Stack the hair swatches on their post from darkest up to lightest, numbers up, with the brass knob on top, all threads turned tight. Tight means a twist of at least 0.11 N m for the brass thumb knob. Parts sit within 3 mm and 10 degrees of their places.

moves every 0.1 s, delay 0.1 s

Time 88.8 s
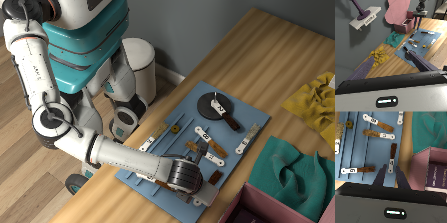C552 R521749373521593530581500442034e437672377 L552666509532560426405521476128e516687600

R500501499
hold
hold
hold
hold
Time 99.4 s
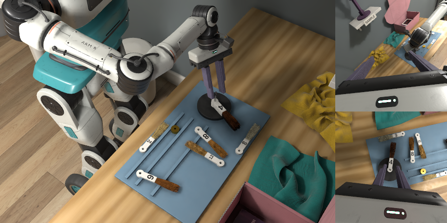C552 R537734456520593470416500445034e477672415 L552666509532560426405521476128e516687600

R464499459501489501500
R461507456501489501500
R460511457501489502500
R460512457501489502500
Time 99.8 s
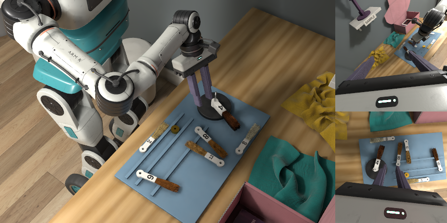C552 R522733439524594475426501433034e460673392 L552666509532560426405521476128e516687600

R461511457501488502500
R461511457500488502500
R460511457500489502500e438491468
R461511457501489502500e434488474
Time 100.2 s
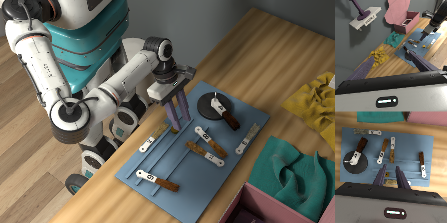C552 R505738420526595480439500420034e434671375 L552666509532560426405521476128e516687600

R462510457501489501500e431488481
R461510457500489501500e431486488
R463511460500490502500
R468512465500493502500
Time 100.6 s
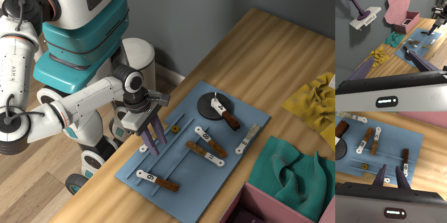C552 R488742401528595486454500411034e405665370 L552666509532560426405521476128e516687600

R477513474500496501500
R488512486
R495508494
hold
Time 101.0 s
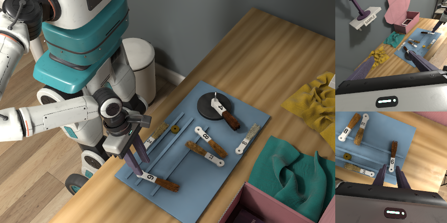C552 R480748392528595488459500409034e395664371 L552666509532560426405521476128e516687600

R500501500500500500500
hold
hold
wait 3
R500506500
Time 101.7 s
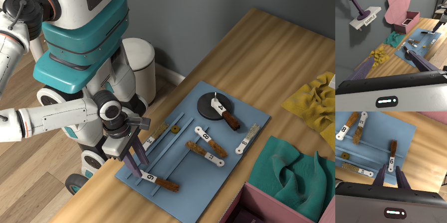C552 R479748392527595488459500409034e395664371 L552666509532560426405521476128e516687600

R500512500
R500515500
R499513500
R500509500
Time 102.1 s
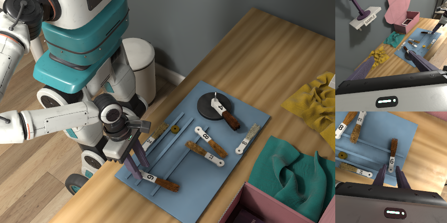C552 R479754392527595488459500409034e396665371 L552666509532560426405521476128e516687600

R500506500
hold
R500501499
hold
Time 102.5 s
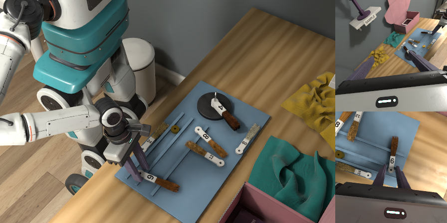C552 R479755392527595488459500409034e396666371 L552666509532560426405521476128e516687600

hold
R500500500500500500466
hold
hold
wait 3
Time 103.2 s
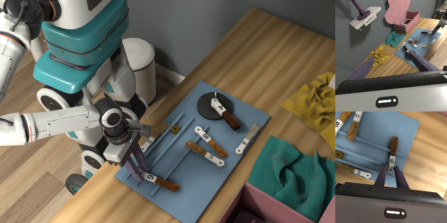C552 R479755392527595488459500409022e396666371 L552666509532560426405521476128e516687600

R501498501
R503490504
R508481509
R518477520500504500500
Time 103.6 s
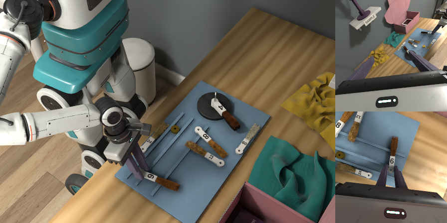C552 R481751394528595488459500409022e398666371 L552666509532560426405521476128e516687600

R528477530500507500500e544507499
R534482537500510501500e559510502
R537486539500511500500e565510508
R538487540500512499500e566510515
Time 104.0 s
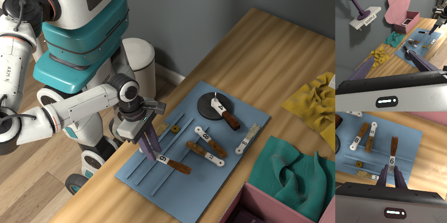C552 R493744407525596485448500414022e421670372 L552666509532560426405521476128e516687600

R537487541500512499500e564509521
R537488541500512500500e562508527
R537488541500512499500e560503533
R538488541500512499500
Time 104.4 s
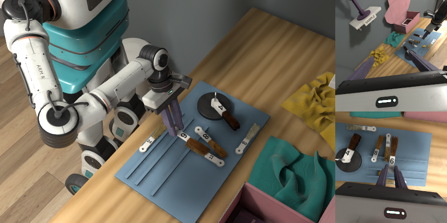C552 R509738424522595480433500425022e448672383 L552666509532560427405521476128e516687600

R537490541500512499500
R538492542500512499500
R538493542500511499500
R535495540500510499500
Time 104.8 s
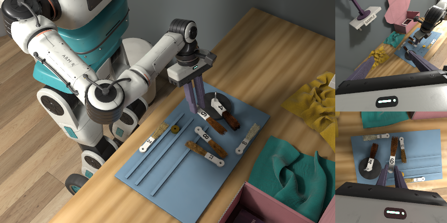C552 R526734442518595476420500439022e469672402 L552666509532560427405521476128e516687600

R531498535500508499500
R523498526
R515497516500501499500
R508500507
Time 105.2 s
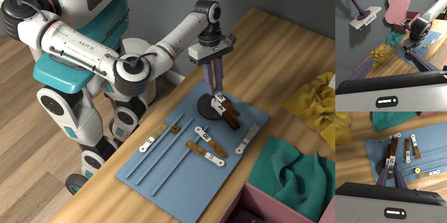C552 R538732456516595473415500448022e478671417 L552666510532560426405521476128e516687600

R503505502
R500507500
R499506499
R500505500
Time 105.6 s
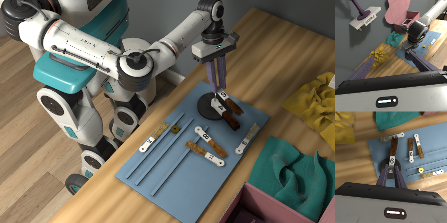C552 R539734457516595474415500448022e478672418 L552666509532560426405521476128e516687600

R500504500
hold
hold
hold
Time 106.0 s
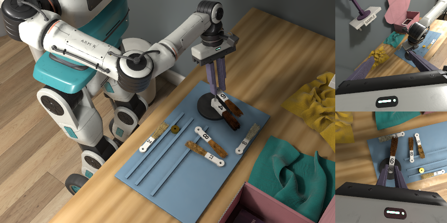C552 R539736457516595474415500447022e478672418 L552666509532560426405521476128e516687600

R500501500
R500502500
R500503500
R500504500
R500505500
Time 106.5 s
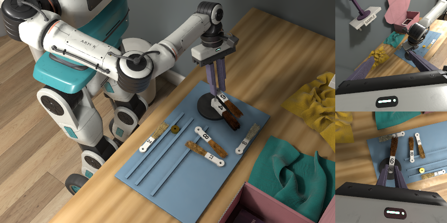C552 R539737457516595474415500447022e478673418 L552666509532560426405521476128e516687600

R500504500
R500504500
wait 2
R500501500
R500499500
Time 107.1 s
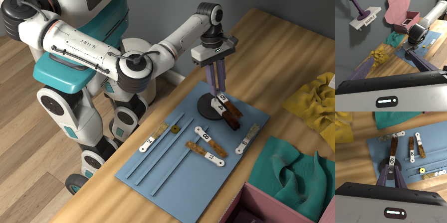C552 R539737457516595473415500447022e478673418 L552666509532560426405521476128e516687600

R500498500
hold
R499500501
R500501501
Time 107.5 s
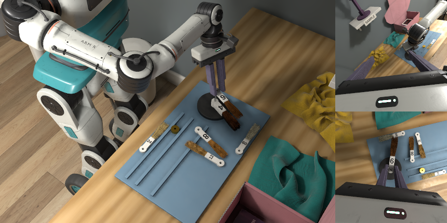C552 R539737457516595474415500447022e478673418 L552666509532560426405521476128e516687600

R500503500
R500504500
hold
hold
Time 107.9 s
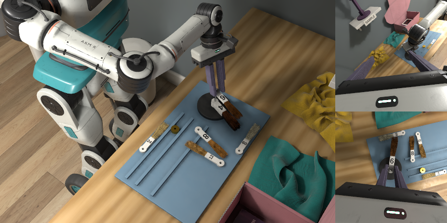C552 R538738457516595474415500447022e478674418 L552666509532560426405521476128e516687600

hold
R500504500
R500508500
R500509500
R500508500
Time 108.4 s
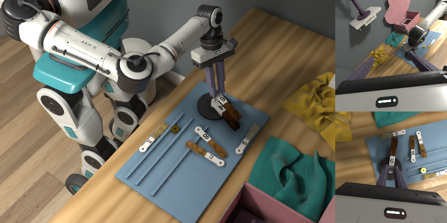C552 R538740457516595473415500448022e477675419 L552666509532560426405521476128e516687600

R500505500
hold
R500500500
hold
R500501500
R500505500
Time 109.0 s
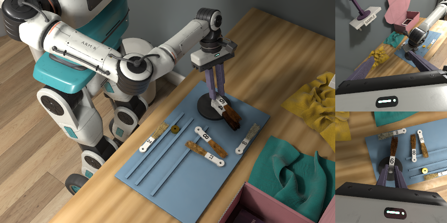C552 R539742457516595474415500447022e477676419 L552666509532560426405521476128e516687600

R500510500
R500513500
R500514500
R500510500
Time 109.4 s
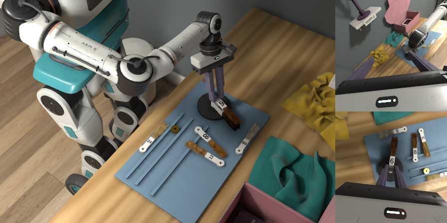C552 R539747457516595474415500448022e477678419 L552666509532560426405521476128e516687600

R500505500
hold
hold
R500500500501500500512
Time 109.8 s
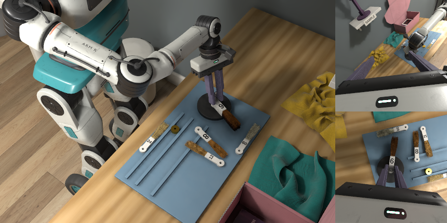C552 R538749457516595473415500447022e477679420 L552666509532560426405521476128e516687600

hold
hold
hold
hold
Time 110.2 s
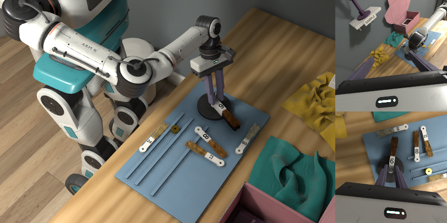C552 R538749457516595474415500447034e476679419 L552666509532560426405521476128e516687600

hold
R500498500
R500490500
R500478500
R498465497500499500500
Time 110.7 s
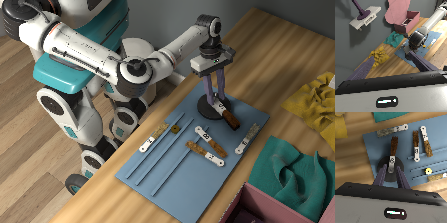C552 R539744457517595474415501447034e477676418 L552666509532560426405521476128e516687600

R495461491500497501500
R488479476500495501500
R480503463500494500500
R476518457500494500500
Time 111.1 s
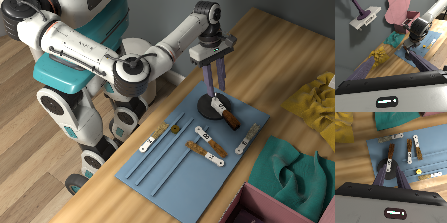C552 R535734450518595475418500443034e472673407 L552666510532560426405521476128e516687600

R476523459500494501500
R480524466500495501500
R485522475500497501500
R492516485500498501500
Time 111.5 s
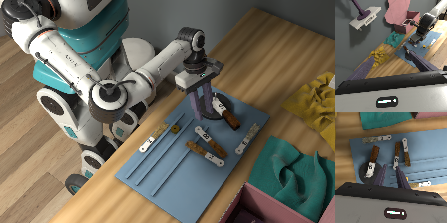C552 R525744433519595477423500436034e460676393 L552666509532560426405521476128e516687600

R497510494
R500505499500500500500
hold
hold
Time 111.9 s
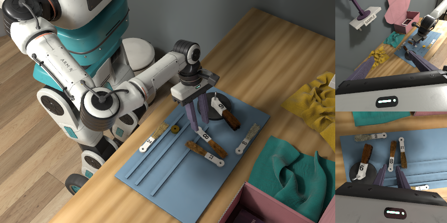C552 R524748431519595477424500435034e459677392 L552666509532560426405521476128e516687600

hold
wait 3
R500507500
R500513501500499500500
R499515501
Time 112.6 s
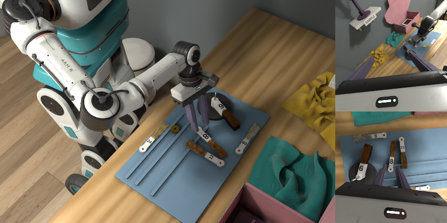C552 R524751431519595477424500435034e459679393 L552666509532560426405521476128e516687600

R499514501
R500510500
R501506500
R500503500
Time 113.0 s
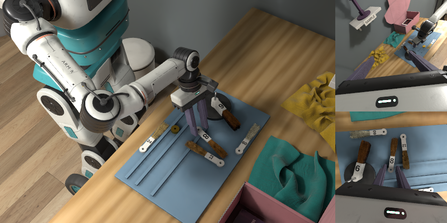C552 R524755431519595477424500435034e458681394 L552666509532560426405521476128e516687600

hold
hold
R500500500500500500466
hold
hold
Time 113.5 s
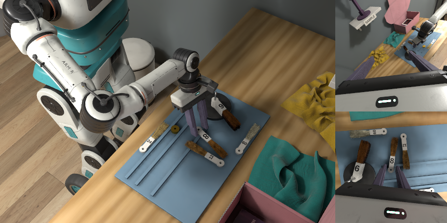C552 R524755431520595477424500435023e458681394 L552666509532560426405521476128e516687600

hold
hold
hold
R501495501
R502485504
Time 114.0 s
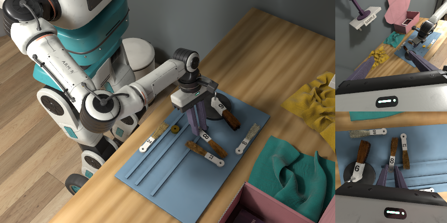C552 R524754431519595477424500435022e458681394 L552666509532560426405521476128e516687600

R506475511499502499500
R511469520498505499500
R516468529497506499500
R520469535497507498500
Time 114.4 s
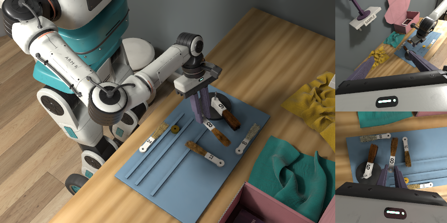C552 R528742439519595474421500439022e466676400 L552666509532560426405521476128e516687600

R521474538497507497500
R520482536497506497500
R516488529498504498500
R511492520499502499500
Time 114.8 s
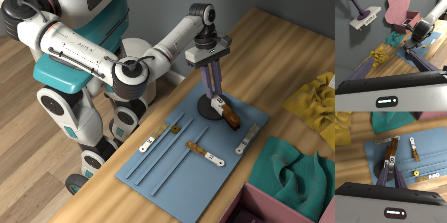C552 R537733455520593468415500447022e477672416 L552666510532560426405521476128e516687600

R506497510
R502503503
R501506501
R500506500
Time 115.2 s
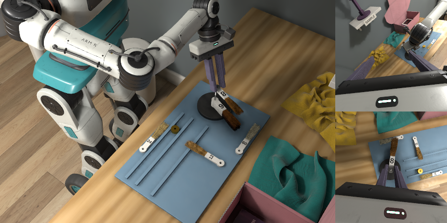C552 R539734457520593468415500447022e479672420 L552666509532560426405521476128e516687600

R500505500
R500504499500501500500
R500503499
hold
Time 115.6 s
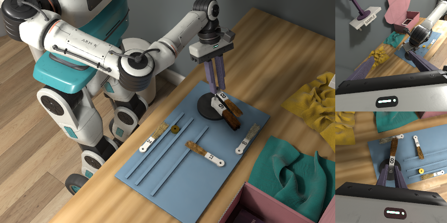C552 R538735457520593468415500448022e478673420 L552666509532560426405521476128e516687600

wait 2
R500501500
R500502500
R500504500
R500504500
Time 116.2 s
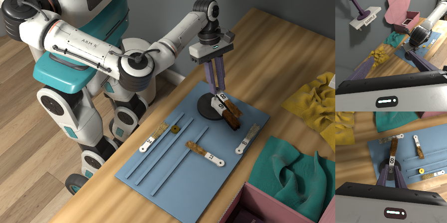C552 R538736457520593468415500448022e478674420 L552666509532560426405521476128e516687600

R500504500
R500504500
R500503500
hold
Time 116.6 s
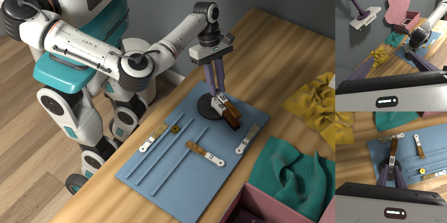C552 R538738457520593468415500448022e478675420 L552666509532560426405521476128e516687600

hold
R500503500
R500507500
R500509500
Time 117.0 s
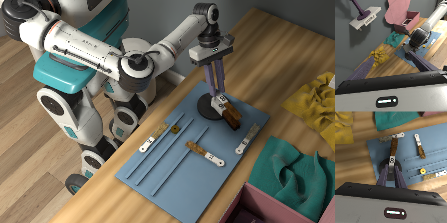C552 R538740457519593468415500448022e478675420 L552666509532560426405521476128e516687600

R500508501
R500505500
R500502500
hold
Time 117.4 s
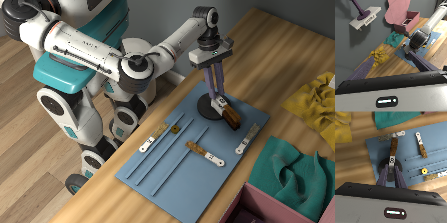C552 R538742457520593468415500448022e478676420 L552666509532560426405521476128e516687600

hold
R500508500
R500515500
R500513500
R500506500
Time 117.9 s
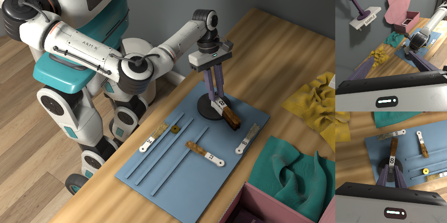C552 R538746457519593468415500448022e477678421 L552666509532560426405521476128e516687600

hold
R500500500
hold
hold
